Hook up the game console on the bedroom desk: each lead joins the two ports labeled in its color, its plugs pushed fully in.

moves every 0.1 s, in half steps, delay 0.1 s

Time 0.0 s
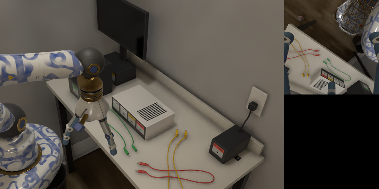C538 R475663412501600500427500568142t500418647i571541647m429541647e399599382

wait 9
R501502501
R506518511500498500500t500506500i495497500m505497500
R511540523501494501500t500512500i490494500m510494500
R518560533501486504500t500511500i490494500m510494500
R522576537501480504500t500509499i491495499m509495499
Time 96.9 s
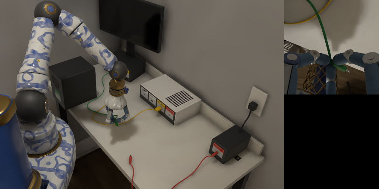C538 R482728497495599490559495419008t500488631i511506632m489504632e422616515

R500500500
hold
hold
R487482515501494501500
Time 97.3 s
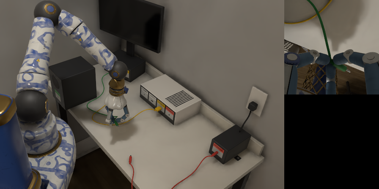C538 R482728497495599490559495420008t500488632i511506632m489504632e422616515

R473462532501488501500
R457446545503480500500
R446440553504474499500t500503498m507498496e421464460
R433436557504468499500t500504498i493497496e413462448
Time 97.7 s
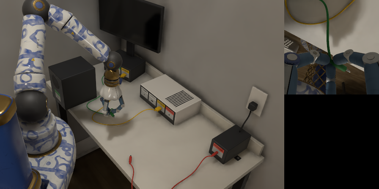C538 R475719505496600492568497427008t500488632i511506632m489504632e413611511

R422436560506464497500m508497495e414462436
R413440557507460499500e417464427
R408444554507458499500t500504497i493496495
R401452550506456497500
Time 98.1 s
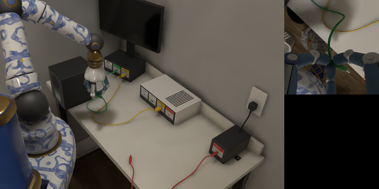C538 R459706518500600496585498448008t500488632i511506632m489504632e395603498

R394458546506454497500
R391466540504452496500
R388476535504452496500e445498427
R384486530504450496500e450504432
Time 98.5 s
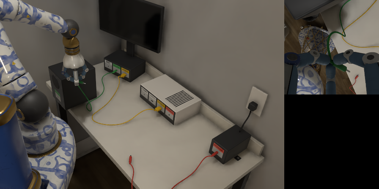C538 R436697528504600500598496480008t500488632i511506632m489504632e380599481

R381494527504448493500
R381504522504446493500
R383516515504444493500
R391530509503444492500
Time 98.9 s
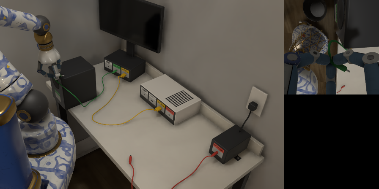C538 R410697533509599506598490518008t500488632i511506632m489504632e370601467

R404542505501446490500
R435550502500452492500
R467548501501460493500
R496540501501472496500
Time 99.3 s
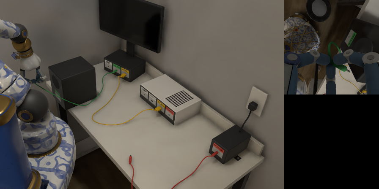C538 R393706535514598510583482553008t500488632i511506632m489504632e364603461

R510530501501482499500
R510516501500490500500
Rt500503499i495497497m506498497
hold
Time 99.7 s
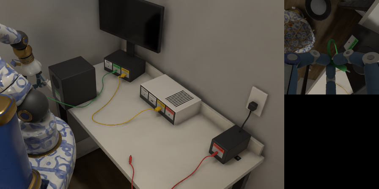C538 R394711535515598512575481563008t500488632i511506632m489504632e365603463

hold
R503518503
R503536509500498503500i494497497
R504552513499496504500e498516549
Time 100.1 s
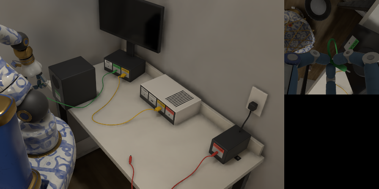C538 R394714535514598512575481563008t500488632i511506632m489504632e365604465

R507562516497496506500t500504497i493497496m508498496e500520562
R506566517499496507500t500505497i492496495m508497495e505522568
R506566517499494507500m509497495
R506566517499494507500
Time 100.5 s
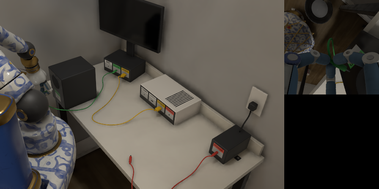C538 R395728539510599511574485565008t500488632i511506632m489504632e365608477

R506566517499496507500
R510554518499496504500
R514536517500496503500
R514518514500498503500
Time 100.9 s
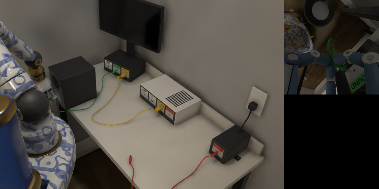C538 R397741543507599510572488568008t500488632i511506632m489504633e368614491

R511504511i493496496m508497496
R506498506t500503498i494497496m507498496
hold
hold
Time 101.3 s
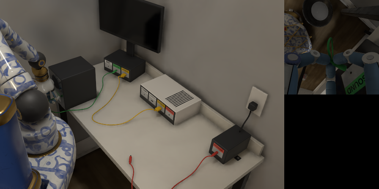C538 R399742545506599510572489569008t500488632i511506633m489504633e370616495

hold
R503502500
R506502500
R506500500
hold
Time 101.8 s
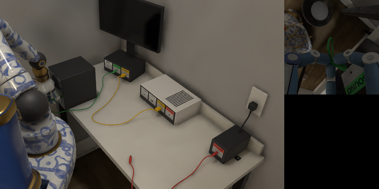C538 R400742545506599510572489568008t500488632i511506633m489504633e370616496

R503500503
R504500504
Rt500504497i493497496
R507498504t500505497m508498496
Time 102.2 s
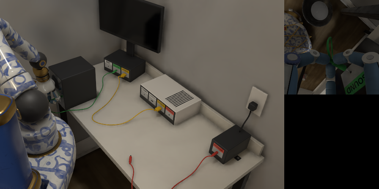C538 R400742545506599510572489569008t500487633i511505633m489504633e371616496

R510498507t500506497i492497495m509498495
R511500509i491497495
R510500507m509498494
Rt500507496
